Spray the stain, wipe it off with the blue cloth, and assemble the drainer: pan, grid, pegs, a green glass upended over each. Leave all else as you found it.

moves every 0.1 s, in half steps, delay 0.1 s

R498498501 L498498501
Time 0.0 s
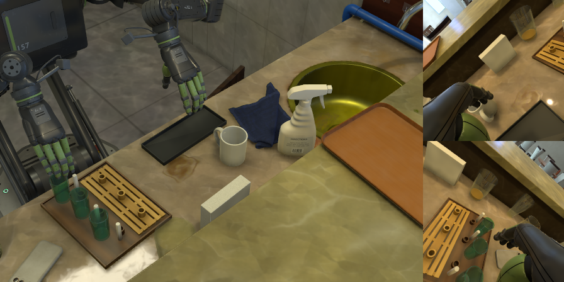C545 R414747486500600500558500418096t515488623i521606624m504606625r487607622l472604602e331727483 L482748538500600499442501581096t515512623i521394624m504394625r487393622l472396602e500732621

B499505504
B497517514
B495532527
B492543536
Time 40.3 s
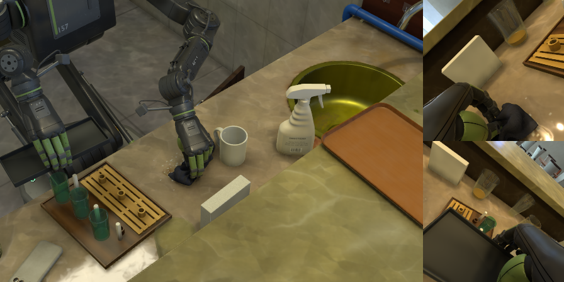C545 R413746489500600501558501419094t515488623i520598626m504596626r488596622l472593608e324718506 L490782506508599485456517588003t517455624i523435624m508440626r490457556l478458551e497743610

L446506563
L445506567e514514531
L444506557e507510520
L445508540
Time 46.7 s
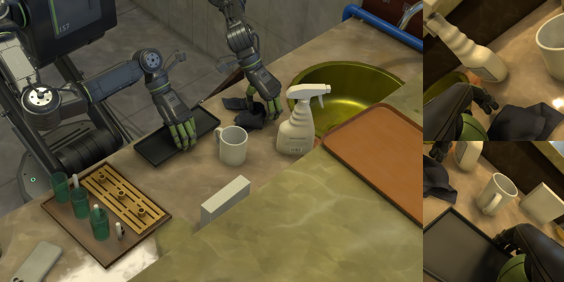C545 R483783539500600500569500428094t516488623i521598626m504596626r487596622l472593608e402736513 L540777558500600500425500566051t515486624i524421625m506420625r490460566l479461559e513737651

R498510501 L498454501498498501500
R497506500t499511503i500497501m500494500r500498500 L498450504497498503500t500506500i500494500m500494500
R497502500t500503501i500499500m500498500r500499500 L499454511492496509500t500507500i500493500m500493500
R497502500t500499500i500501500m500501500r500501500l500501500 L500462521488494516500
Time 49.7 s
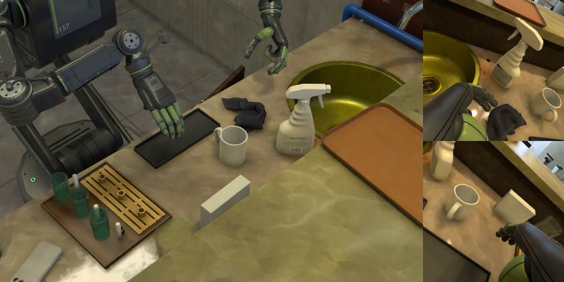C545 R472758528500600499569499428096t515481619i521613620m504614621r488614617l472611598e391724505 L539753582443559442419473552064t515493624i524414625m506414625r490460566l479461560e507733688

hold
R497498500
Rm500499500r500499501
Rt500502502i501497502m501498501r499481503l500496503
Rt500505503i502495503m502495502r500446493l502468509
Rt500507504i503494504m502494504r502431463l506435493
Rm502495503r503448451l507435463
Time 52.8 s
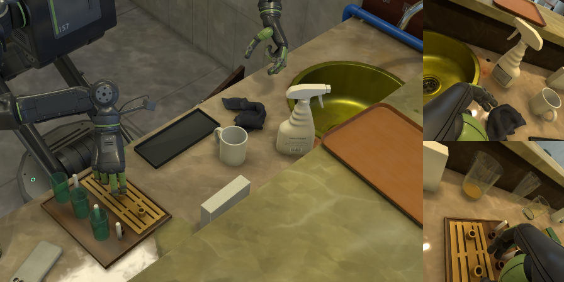C545 R448770484500600500511500401037t515521624i524573625m506573625r490540566l478539560e368728499 L539753582443559442419473552064t515493624i524414625m506414625r490460566l479461560e507733688

hold
hold
R498506501
R498516501
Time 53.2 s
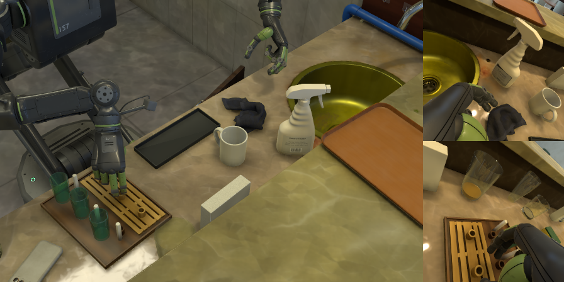C545 R448770484500600500510500400038t515520624i524573625m506573625r490540566l478539560e368728500 L539753582443559442419473552064t515493624i524414625m506414625r490460566l479461560e507733688

R498528501
R498536501t500505500i500496500m500495500
R498536501
R498530501i500496500
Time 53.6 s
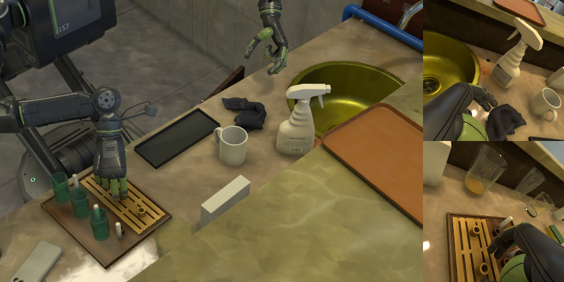C545 R448777484500600500510500400034t515522624i524572625m506571625r490540566l478539560e368731500 L539753582443559442419473552064t515493624i524414625m506414625r490460566l479461560e507733688

R498518501i500499500
R497510500t501507499i499497500m500497499r500500498l501500498
R497504500t500502500i500499500m500498500r500500499l501500500
Rt501507499i499496500m500496499r500501498l500500498
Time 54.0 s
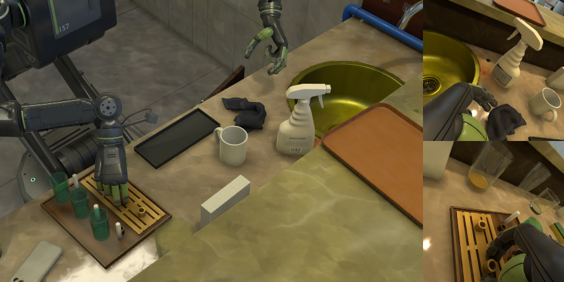C545 R448781485500600500510500400025t515528624i524568625m506567625r490540565l479539559e368732500 L539753582443559442419473552064t515493624i524414625m506414625r490460566l479461560e507733688

Rt500497501i500500501m500502501r500500501l500500501
Rt500502500i500496500m500496500
Rt499502501i500495500
Ri500494500m500495500
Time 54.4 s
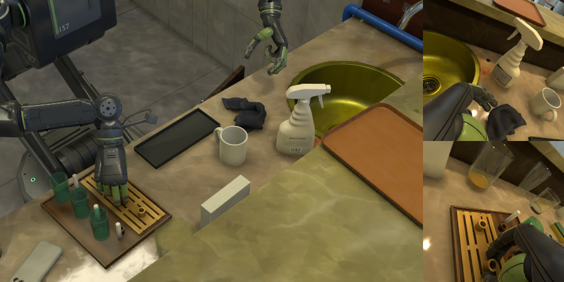C545 R448781485500600500510500400019t515530624i523564625m506563625r490540566l479539560e368732500 L539753582443559442419473552064t515493624i524414625m506414625r490460566l479461560e507733688

Rt500504500i500495500m500495500
Rt500505500i500495500m500495500
Rt500501500i500494500m499500500
Rt500505499i500498499m500499499
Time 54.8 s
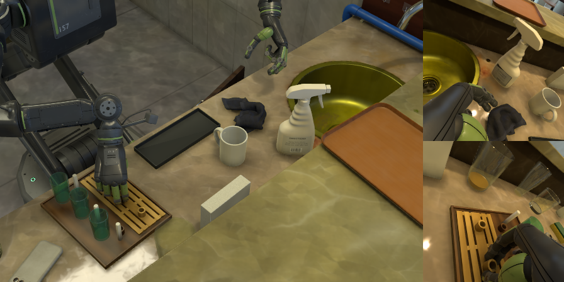C545 R448781485500600500510500400014t515531625i524559626m506560626r490540566l479539560e368732500 L539753582443559442419473552064t515493624i524414625m506414625r490460566l479461560e507733688

Rt501512496i499496498m500496498r500501498l500500498
Rt502514495i499495497m500494497r500500497l501500497
hold
Ri499493498m500493498r500500497l501501497
Rt501512497r500500497
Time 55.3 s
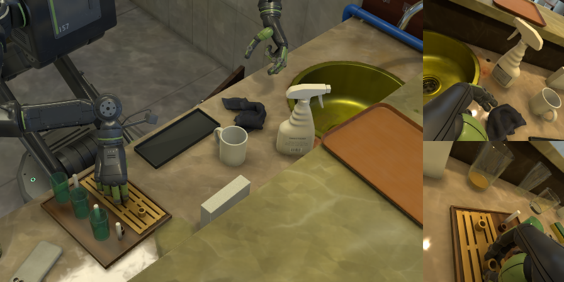C545 R448781485500600500510500400011t515534624i524559625m506560625r490540563l479539557e368732500 L539753582443559442419473552064t515493624i524414625m506414625r490460566l479461560e507733688

Rl500500498
Rr500500497l500500498
hold
Rt501513496r500501497l500501498
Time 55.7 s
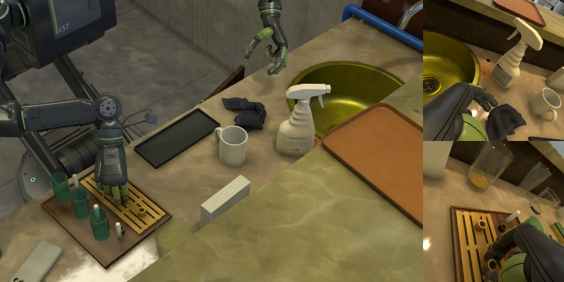C545 R448781485500600500510500400011t515533625i524559625m507559625r490540560l479540554e368732500 L539753582443559442419473552064t515493624i524414625m506414625r490460566l479461560e507733688

hold
hold
R498492501m499494497r500501498l500501498
R498482501
R501466502
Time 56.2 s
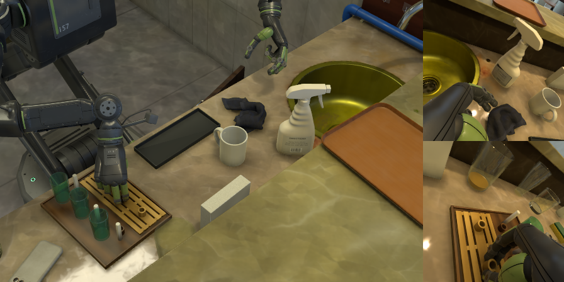C545 R448780485500600500510500400011t515533624i524559625m506559625r490541557l478541552e368732500 L539753582443559442419473552064t515493624i524414625m506414625r490460566l479461560e507733688

R501450502r499501499
R500434503t502514496r499502499
R500424503500498500500t502515495i498493497m500493497e506476498
R504426510500494500500t502517494i498492497r500501500
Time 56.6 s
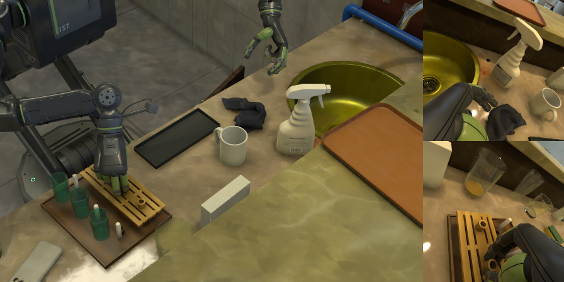C545 R449768485500600500510500400011t515533624i524559625m506559625r490543556l478542551e369727500 L539753582443559442419473552064t515493624i524414625m506414625r490460566l479461560e507733688

R509438519500488500500i498491497m500492496
R515458529500480500500
R522478537500472500500
R523490541500466500500
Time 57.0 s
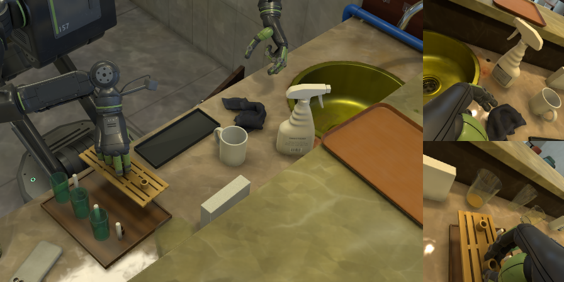C545 R451757490500600500521500402011t516534624i524559625m506559625r490543556l478542551e371723499 L539753582443559442419473552064t515493624i524414625m506414625r490460566l479461560e507733688

R523496541500464500500
R523498544502464499500
R523498544502464499500
R523498541500464500500
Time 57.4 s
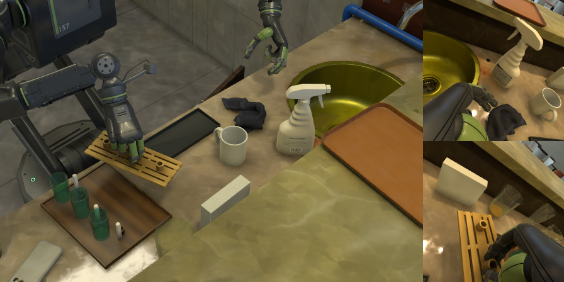C545 R457757500500600500547500412011t516534624i524559625m506559625r490543556l478542551e372723500 L539753582443559442419473552064t515493624i524414625m506414625r490460566l479461560e507733688

R523498541500464500500
R523498544502462499500
R523498544502462499500
R523498541500464500500
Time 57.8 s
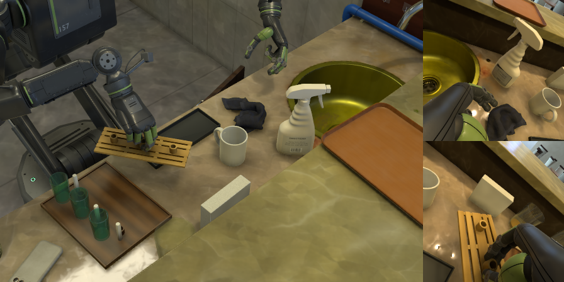C545 R463757509500600500570500428011t516534624i524559625m506559625r490543556l478542551e374723500 L539753582443559442419473552064t515493624i524414625m506414625r490460566l479461560e507733688

R523498541500464500500
R523498541502464499500
R521496542502464499500
R521496542500464497500
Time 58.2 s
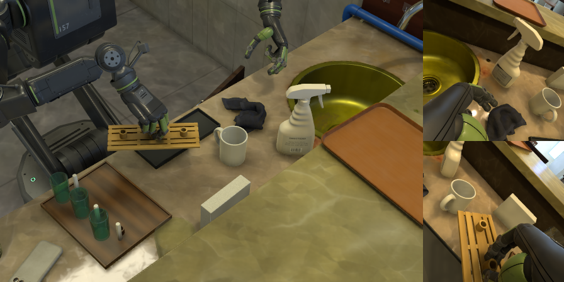C545 R469757518500600501587501450011t516534624i524559625m506559625r490543556l478542551e377724501 L539753582443559442419473552064t515493624i524414625m506414625r490460566l479461560e507733688

R523498541499464498500
R523498541500464500500
R521498542500464500500
R523498544502464499500
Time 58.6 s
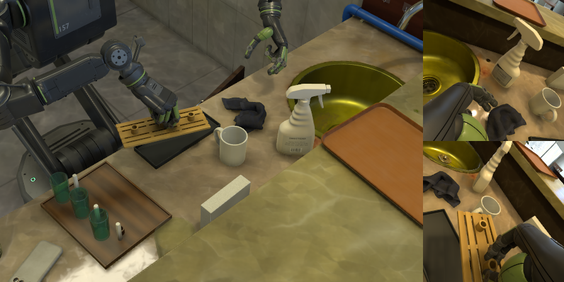C545 R474757527500600500597500476011t516534624i524559625m506559625r490543556l478542551e382724502 L539753582443559442419473552064t515493624i524414625m506414625r490460566l479461560e507733688

R524500543502466499500
R522512540502470499500
R519526537500476500500
R514540528500486500500
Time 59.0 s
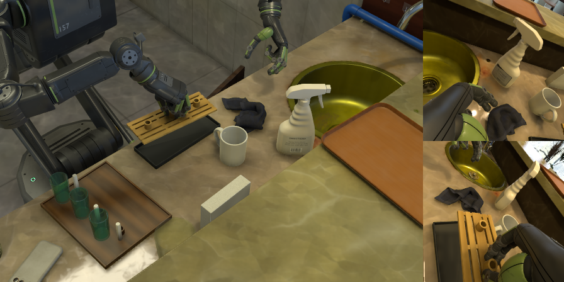C545 R480759537500600501600500501011t516534624i524559625m506559625r490543556l478542551e388726504 L539753582443559442419473552064t515493624i524414625m506414625r490460566l479461560e507733688

R507544517t500517494
R499538508
R497524503
R497510500
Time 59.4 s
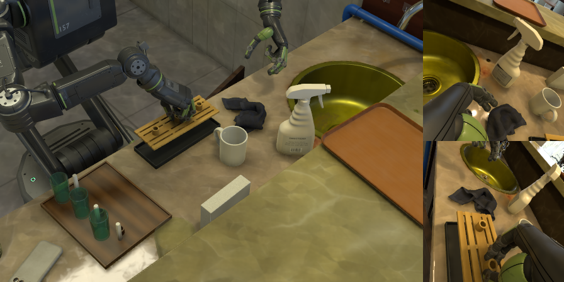C545 R481768540500600500600500505011t515534624i524559625m506560625r490543556l478542551e388731505 L539753582443559442419473552064t515493624i524414625m506414625r490460566l479461560e507733688

hold
hold
R497502500500498503500
R494508500501498507500
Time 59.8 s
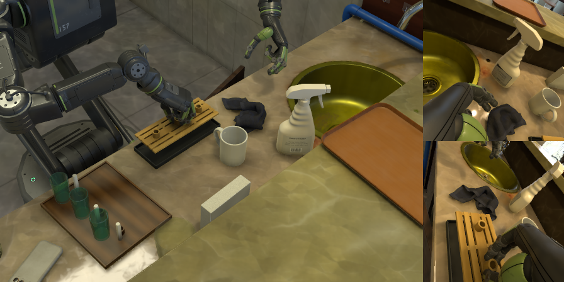C545 R481769540500600500600500505011t515534624i524559625m506560625r490543556l478542551e389731505 L539753582443559442419473552064t515493624i524414625m506414625r490460566l479461560e507733688

R493514498501500513500
R493518498500502516500
R493520501501500513500
R494518500498500510500
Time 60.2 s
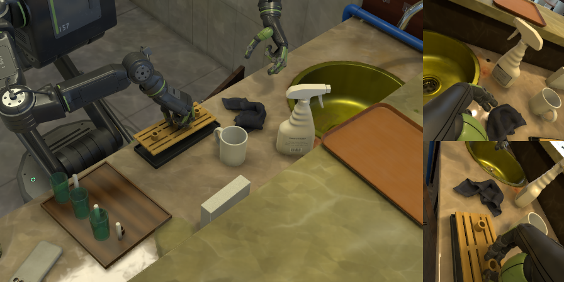C545 R480773540490599501599510505011t515534624i524559625m506560625r490543556l478542551e391731506 L539753582443559442419473552064t515493624i524414625m506414625r490460566l479461560e507733688

R500514503
R507508508498500501500
R509504511
R509502511502500499500
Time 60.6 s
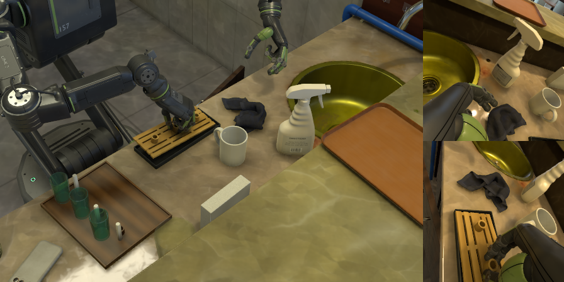C545 R481776541486599500599514505011t515534624i524559625m506560625r490543556l478542551e394731508 L539753582443559442419473552064t515493624i524414625m506414625r490460566l479461560e507733688

R504504505506500495500t502516494
R497508500508500491500
R493512495509502489500
R496510493509502489500
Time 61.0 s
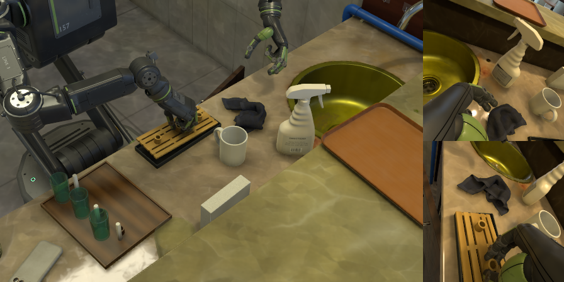C545 R482778542491599504599509505011t515534624i524559625m506560625r490543556l478542551e391735507 L539753582443559442419473552064t515493624i524414625m506414625r490460566l479461560e507733688

R501506492506500492500
R505502490
R503504495499500498500
R502506499496500495500
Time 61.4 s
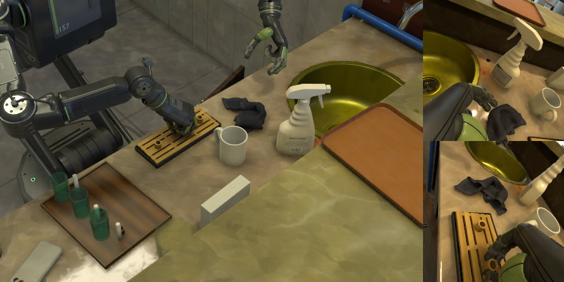C545 R483780540495600508600504505011t515534624i524559625m506560625r490543556l478542551e389736507 L539753582443559442419473552064t515493624i524414625m506414625r490460566l479461560e507733688

R496508501492500491500
R494508502488500489500
R494506505489500491500
R495504504493500492500
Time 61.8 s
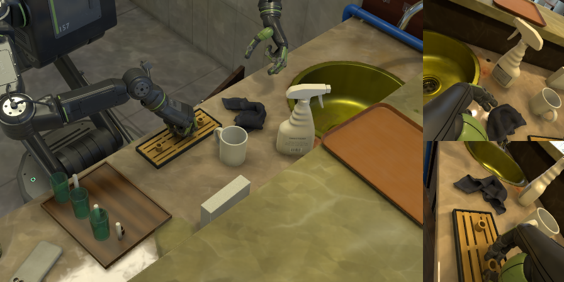C545 R483782540501600501600499505011t515534624i524559625m506560625r490543556l478542551e388738507 L539753582443559442419473552064t515493624i524414625m506414625r490460566l479461560e507733688

hold
hold
R497504500t502513497i499493498m500493498
Rt501504499i500498499m500498499
Rt500499500i500501500m500501500
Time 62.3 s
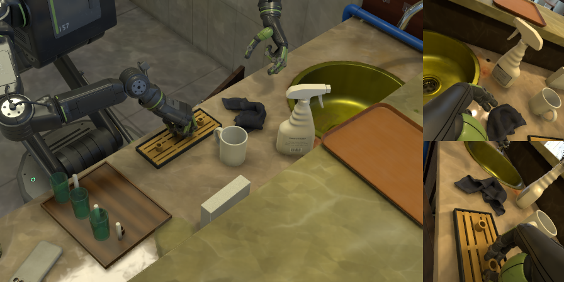C545 R483782540504600499600496505012t515533624i525559625m506560625r490543556l478542551e387738507 L539753582443559442419473552064t515493624i524414625m506414625r490460566l479461560e507733687

Rt500497500i500503500m500503500
Rt500495500i500505500m500505500
Rt500487500i500514500m500512500r500498504l500499504
Rt500485500i499512500r500499503l500499503
Rt500484500i499507500m500506500r500498507l501498506
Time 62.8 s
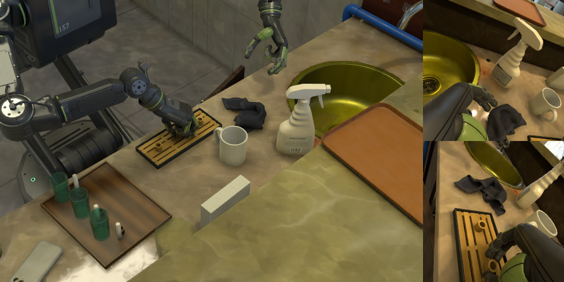C545 R483782540504600499600496505030t515526623i524571626m506571625r490542559l478541553e387739507 L539753582443559442419473552064t515493624i524414625m506414625r490460566l479461560e507733687

Rt500487501r500499504l500499503
Rr500500504l500500503
Rr500500502l500500502
Rr500500502
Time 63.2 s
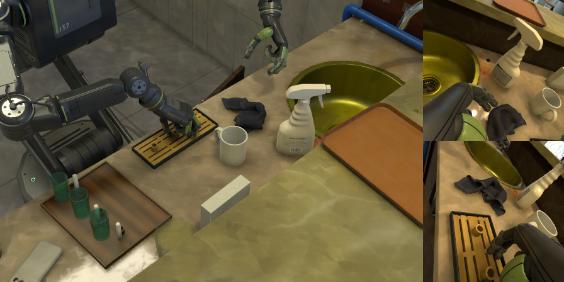C545 R483782540504600499600496505039t515518624i524572625m506572625r490541564l478540558e387738507 L539753582443559442419473552064t515493624i524414625m506414625r490460566l479461560e507733688

R496502498r500500502
Rt501496501r500500502l501500501
R496500498t501497501r500499501
R496496498t501498501r500499501
R494488500t501499501
R497472500t501500501
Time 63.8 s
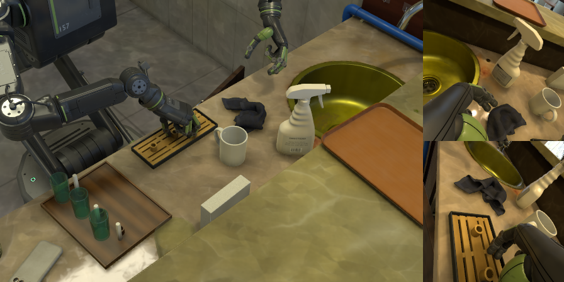C545 R483781540503600499600497505042t515516625i524572625m506572625r490540566l479540559e387738506 L539753582443559442419473552064t515493624i524414625m506414625r490460566l479461560e507733688

R499456498t500505500
R498446501t500505499
R497446500
R497456500
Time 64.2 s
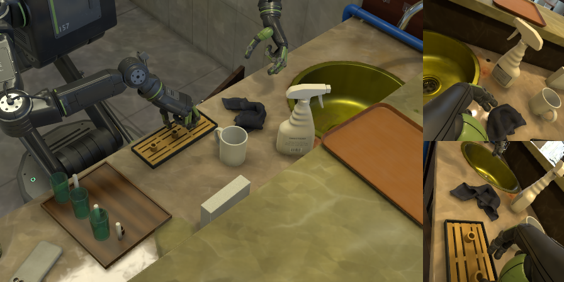C545 R483771540504600499600496505037t516521624i524572625m506572625r490540566l479540559e388733505 L539753582443559442419473552064t515493624i524414625m506414625r490460566l479461560e507733688

R497470500t499501500
hold
hold
R499498498
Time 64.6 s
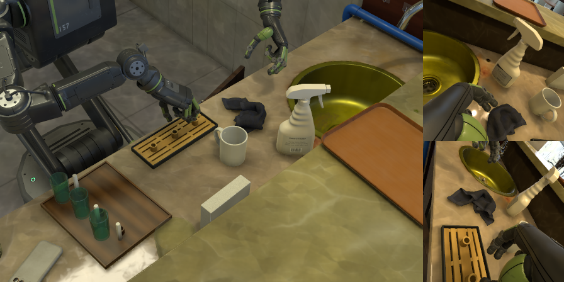C545 R483767540504600499600496505036t515521624i524572625m506572625r490540566l479540559e388731505 L539753582443559442419473552064t515493624i524414625m506414625r490460566l479461560e507733688

hold
hold
Rt500496501i499505501m500496498
Rt500486502i497516502m499483487
Rt500475500i496524500m499474469
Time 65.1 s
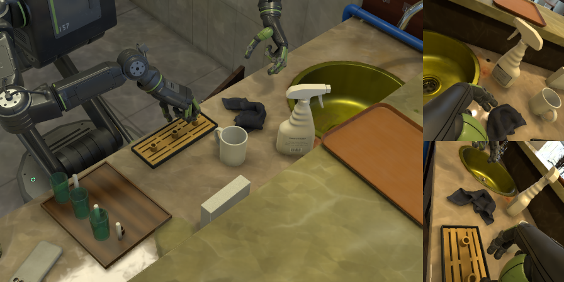C545 R483767540504600499600497505038t515519625i523575626m506570624r490540566l479540559e388731505 L539753582443559442419473552064t515493624i524414625m506414625r490460566l479461560e507733688

Rt501472498i495527497m500477460
Rt500479497i494518497m501489468
Rm501499482
Rt500496499m500500491
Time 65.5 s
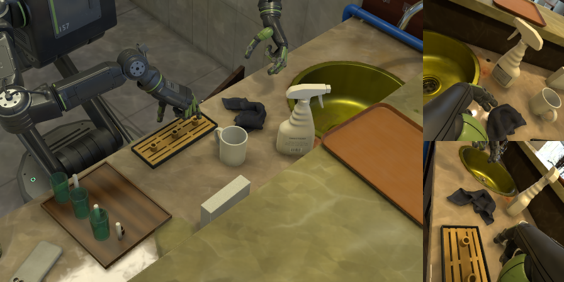C545 R483767540504600499600497505070t515490624i517605624m506544581r490540566l479540559e388731505 L539753582443559442419473552064t515493624i524414625m506414625r490460566l479461560e507733688

Ri499501500m500500495
R497496500t500505501i500495501m500499497
R492484497t500512501i500488501
R484468490t500513501i500485501
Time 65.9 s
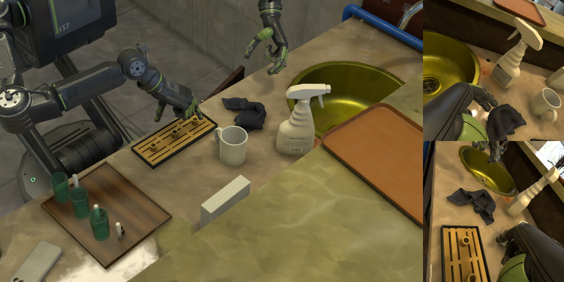C545 R483767540503600499600497505067t515491624i515601625m506544575r490540566l479540559e388730505 L539753582443559442419473552064t515493624i524414625m506414625r490460566l479461560e507733688

R473454481500504500500t500513500i500488500
R463448474500506500500t500512500i500489500e474484488
R456460465500510500500t500513500i500488500e461488486
R449478463501516502500t500513500i500488500
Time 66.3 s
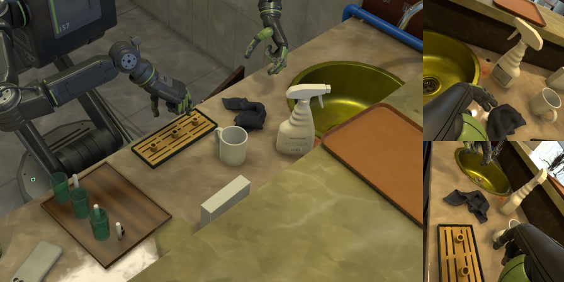C545 R476758535504600499600496502042t515507624i515584626m506544575r490540566l479540559e381726502 L539753582443559442419473552064t515493624i524414625m506414625r490460566l479461560e507733688

R446490460501518502500t500511500i500488500
R445496458500520500500t500510500i500495500
R445498458500520500500t500507500i500495500
R445498458501520502500t501507499i501489498m500500499r500500499
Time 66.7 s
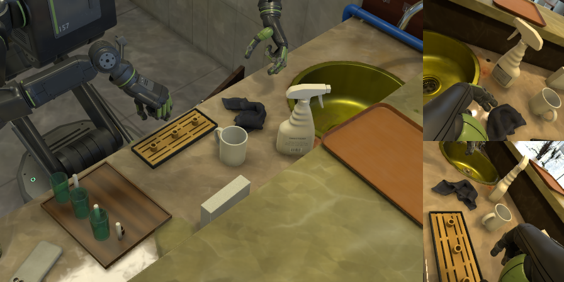C545 R465756526503600499599497487022t515521624i515572626m506543574r490540566l479540559e368725499 L539753582443559442419473552064t515493624i524414625m506414625r490460566l479461560e507733688

R445498458500520503500t500502500i500497500m500500499r500501500
R445498458500520503500t501509498i501490498m500500499r500500499
R446498460501520502500t500499501i499504501m500500501r500500501
R445498458500522500500m500500501
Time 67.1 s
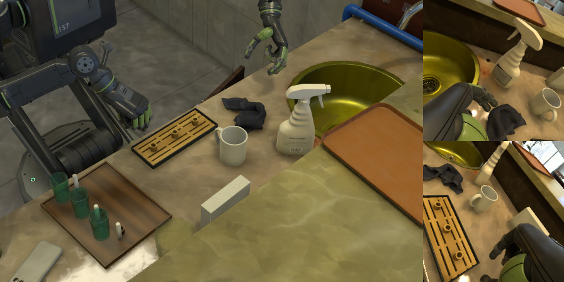C545 R453756517502600499596498472011t516528624i516564625m506543573r490540566l479540559e356725499 L539753582443559442419473552064t515493624i524414625m506414625r490460566l479461560e507733688

R445498458500522500500
R445500458501520502500
R446500460501520502500t500499500
R446498460501520502500
